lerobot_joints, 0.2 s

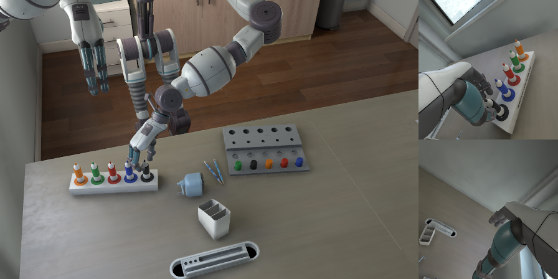R joints 101 55 -58 100 -115 96 -134, 731 -338 1368, 0 0 -100, 99 -17 0, 119, tips 21 -14 152, 30 130 154, 6 130 155. L joints 89 14 -107 93 49 -36 38, 616 -238 873, 5 -5 -100, -48 87 -7, 32, tips 22 -32 153, 34 -85 155, 9 -84 154. Torso joints 543. Camera 1579 -429 1932, -64 30 -70, 41 91 1
{"right_j1.pos": 100.5, "right_j2.pos": 55.4, "right_j3.pos": -57.5, "right_j4.pos": 100.3, "right_j5.pos": -115.2, "right_j6.pos": 96.2, "right_j7.pos": -134.2, "right_grip.pos": 100, "right_thumb_x.pos": 21.3, "right_thumb_y.pos": -13.6, "right_thumb_z.pos": 151.9, "right_index_x.pos": 29.9, "right_index_y.pos": 129.6, "right_index_z.pos": 153.6, "right_middle_x.pos": 5.7, "right_middle_y.pos": 130.3, "right_middle_z.pos": 154.5, "left_j1.pos": 89.4, "left_j2.pos": 13.8, "left_j3.pos": -106.7, "left_j4.pos": 92.8, "left_j5.pos": 48.7, "left_j6.pos": -35.7, "left_j7.pos": 38.5, "left_grip.pos": 27, "left_thumb_x.pos": 21.9, "left_thumb_y.pos": -31.8, "left_thumb_z.pos": 152.9, "left_index_x.pos": 33.7, "left_index_y.pos": -84.8, "left_index_z.pos": 154.5, "left_middle_x.pos": 8.8, "left_middle_y.pos": -84.2, "left_middle_z.pos": 154.1, "t1.pos": 543.0}

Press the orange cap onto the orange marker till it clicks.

{"right_j1.pos": 100.3, "right_j2.pos": 55.4, "right_j3.pos": -57.6, "right_j4.pos": 100.3, "right_j5.pos": -115.2, "right_j6.pos": 96.1, "right_j7.pos": -134.2, "right_grip.pos": 100, "right_thumb_x.pos": 21.2, "right_thumb_y.pos": -13.5, "right_thumb_z.pos": 151.9, "right_index_x.pos": 30.0, "right_index_y.pos": 129.5, "right_index_z.pos": 153.6, "right_middle_x.pos": 5.7, "right_middle_y.pos": 130.2, "right_middle_z.pos": 154.5, "left_j1.pos": 91.3, "left_j2.pos": 14.1, "left_j3.pos": -106.8, "left_j4.pos": 94.1, "left_j5.pos": 50.2, "left_j6.pos": -36.3, "left_j7.pos": 38.9, "left_grip.pos": 32, "left_thumb_x.pos": 20.9, "left_thumb_y.pos": -28.8, "left_thumb_z.pos": 153.0, "left_index_x.pos": 33.6, "left_index_y.pos": -86.9, "left_index_z.pos": 154.4, "left_middle_x.pos": 8.8, "left_middle_y.pos": -87.4, "left_middle_z.pos": 154.2, "t1.pos": 543.8}
